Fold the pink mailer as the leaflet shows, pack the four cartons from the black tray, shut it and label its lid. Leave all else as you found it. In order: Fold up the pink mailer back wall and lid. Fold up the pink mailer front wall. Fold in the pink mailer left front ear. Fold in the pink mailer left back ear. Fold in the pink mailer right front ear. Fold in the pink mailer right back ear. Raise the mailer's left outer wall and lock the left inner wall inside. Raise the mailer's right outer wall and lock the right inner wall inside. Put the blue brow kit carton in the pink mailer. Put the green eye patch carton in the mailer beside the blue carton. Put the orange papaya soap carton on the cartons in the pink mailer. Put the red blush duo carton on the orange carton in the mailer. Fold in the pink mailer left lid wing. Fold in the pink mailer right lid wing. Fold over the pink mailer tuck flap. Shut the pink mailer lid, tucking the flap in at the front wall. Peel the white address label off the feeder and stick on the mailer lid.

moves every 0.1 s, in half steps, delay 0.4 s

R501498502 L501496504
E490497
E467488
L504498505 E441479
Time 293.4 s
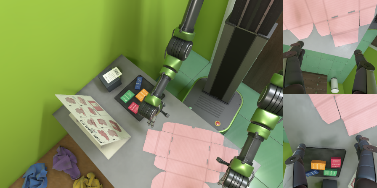C564 R487801360500600500443500418126t500425646i512574647m488574647e520713414 L572784278500600500557500582126t500575645i512426647m488426647e603696334

E428475
R502498504 E437478
L503496505
hold
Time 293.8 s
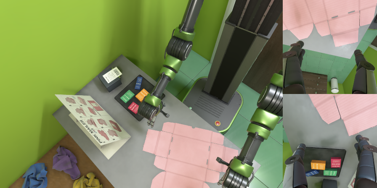C564 R487801360500600500443500418126t500425646i512574647m488574647e520713414 L572784278500600500557500582126t500575645i512426647m488426647e603696334

hold
hold
hold
hold
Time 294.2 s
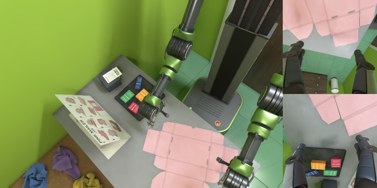C564 R487801360500600500443500418126t500425646i512574647m488574647e520713414 L572784278500600500557500582126t500575645i512426647m488426647e603696334

hold
B498503498
B491511491
B482523480
B473535470
B468543464
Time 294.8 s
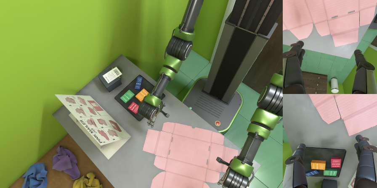C564 R487801360500600500443500418126t500425646i512574647m488574647e520713414 L572784278500600500558500582126t500575645i512426647m488426647e603696334

B466545463
B468541466
B474533472
B483522481
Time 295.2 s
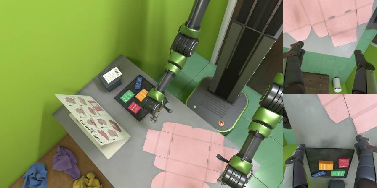C564 R497801370500600500436500423126t500425646i512574647m488574647e535714422 L575784282501600500564500577126t500575645i512426647m488426647e612697336

B494509491
hold
hold
hold
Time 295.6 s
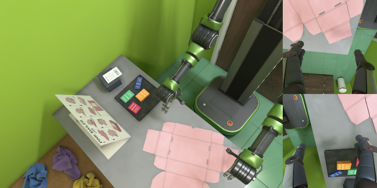C564 R512800380499600500430500429126t500425646i512574647m488574647e551713428 L583783286500600500570500571126t500575645i512426647m488426647e620695335

hold
hold
hold
hold
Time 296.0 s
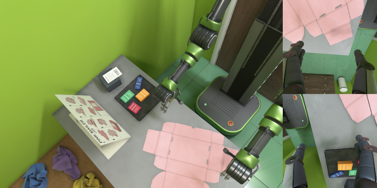C564 R509801380501600500430501429126t500425646i512574647m488574647e551713428 L579784286501600500570499571126t500575645i512426647m488426647e619696335

hold
hold
hold
hold
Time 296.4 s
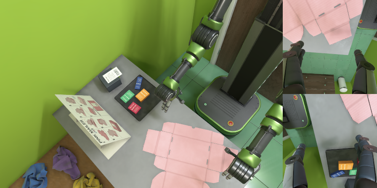C564 R511800380500600500430500429126t500425646i512574647m488574647e552713428 L581783286500600500570500571126t500575645i512426647m488426647e620696336

hold
hold
Lt500502499i500498499m500498499
Lt500509496i500491496m500491496
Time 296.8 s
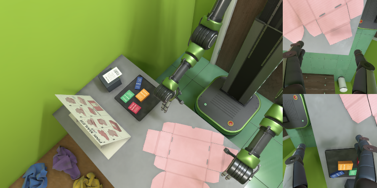C564 R510801380500600500430500429126t500425646i512574647m488574647e552713428 L580784286500600500570500571126t500575645i512426647m488426647e620696336

Lt500519489i500481489m500481489
Lt500524484i500476485m500476485
Lt500520485i500479485m500479485
Li500487490m500487490
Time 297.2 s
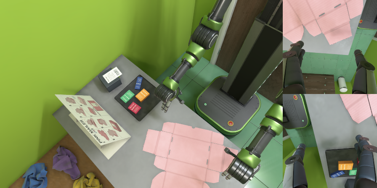C564 R510801380500600500430500429126t500425646i512574647m488574647e552713428 L581784286500600500570500571126t500577644i512424646m488424646e620696336

hold
hold
hold
R497496494492502500500 L484506498487494504500
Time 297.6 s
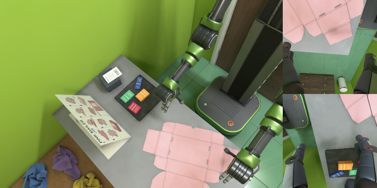C564 R510801380500600500430500429126t500425646i512574647m488574647e552713428 L580784286500600500570500571126t500601628i512400630m488400630e620696336

R492494486480506500500t500501500 L467514496477488508500
R489492480475508500500t500504502i500497501m500497501 L455518494469482514500
R487488479472510500500t500501500i500499500m500499500 L449516494466478517500
R486486477470510501500t500505501i500496501m500496501 L448514495466476517500
R485482476470510501500t500500499i500499500m500499500 L448512495467476518500
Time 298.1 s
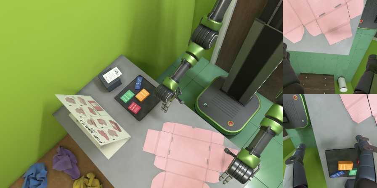C564 R510801380500600498429499429126t500425646i512574647m488574647e552714429 L579784285499600497569503572126t500603627i512398629m488398629e620698337

R485482476470510501500t500504501i500496501m500496501 L449508497469474520500
R485478476470508501500t500499499i500500499m500500499 L452506500470474521500
R483476477469508503500t500503501i500498501m500498501 L452500503473472524500
R483474480469508503500t500499499i500501499m500501499 L453498507473472524500
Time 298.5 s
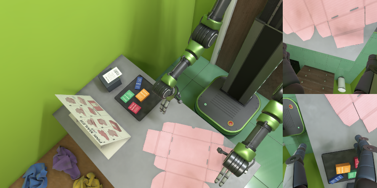C564 R508799375499598483426488434125t500429647i512571647m488571647e553716434 L571787283493597479559522578126t500603627i512398629m488398629e621703343

R482470482470510504500t500502500i500498500m500498500 L455494508476472527500
R482468482470510504500t500499499i500500499m500500499 L456490512477472525500
R483466483470510504500t500504501i500498501m500498501 L457488514480472528500
R482462482470508504500t500499499i500501499m500501499 L460486517483470528500
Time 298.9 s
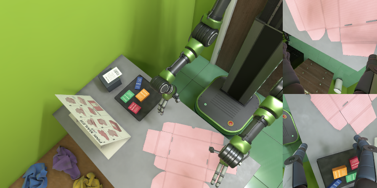C564 R505796371497594467423477441122t500430647i512570648m488570648e554719438 L562788283486591461544541580126t500603627i512398629m488398629e623708349

R482460484470508504500 L462484518484470530500
R480458486470508504500t500498499i500502499m500502499 L465482521486470531500
R482454487472508505500i500500499m500500499 L466480525487470532500
R483452489472510505500t500501500i500499500m500499500 L467476527490470532500
